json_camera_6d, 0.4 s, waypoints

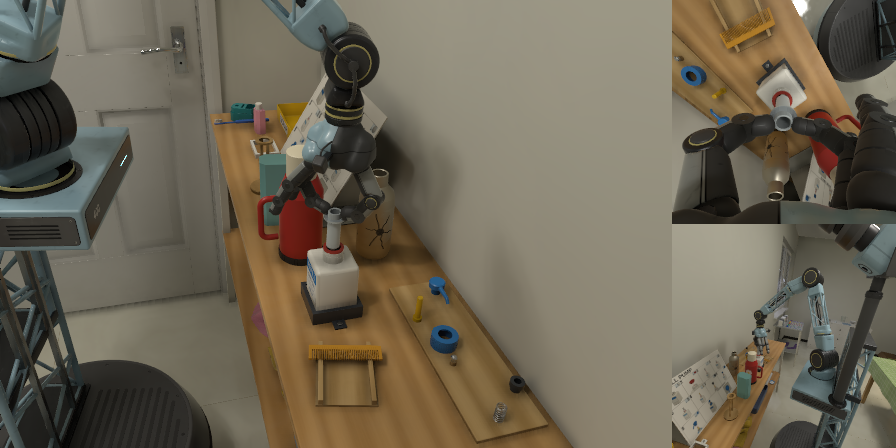R -2 -17 978, -8 84 54, -91 -28 31, 19, tips 0 -23 158, 30 101 174, 0 19 160, -30 101 174. Base. Camera 714, 4 -84 -53
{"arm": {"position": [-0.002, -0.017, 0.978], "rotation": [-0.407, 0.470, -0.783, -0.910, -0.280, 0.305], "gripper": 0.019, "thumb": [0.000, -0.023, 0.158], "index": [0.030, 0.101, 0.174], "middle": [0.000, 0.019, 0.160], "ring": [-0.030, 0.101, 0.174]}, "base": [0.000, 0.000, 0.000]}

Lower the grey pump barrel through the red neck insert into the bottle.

{"arm": {"position": [-0.001, -0.009, 0.984], "rotation": [-0.407, 0.470, -0.784, -0.911, -0.279, 0.305], "gripper": 0.005, "thumb": [0.000, -0.021, 0.157], "index": [0.030, 0.101, 0.174], "middle": [0.000, 0.016, 0.158], "ring": [-0.030, 0.101, 0.174]}, "base": [0.000, 0.000, 0.000]}
